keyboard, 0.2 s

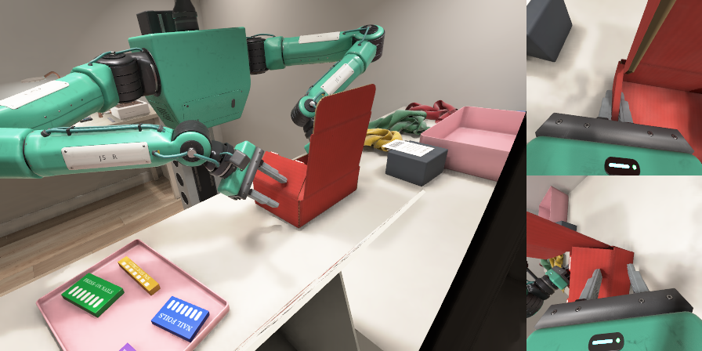R 1 306 508, 72 67 18, -39 60 -70, 49. L 189 370 675, 41 77 -48, -75 -2 -66, 9. Base. Camera 1184, -4 46 89, 100 9 0

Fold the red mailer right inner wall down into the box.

R> d6 f9 w15 k1 e1 j1 L> x9
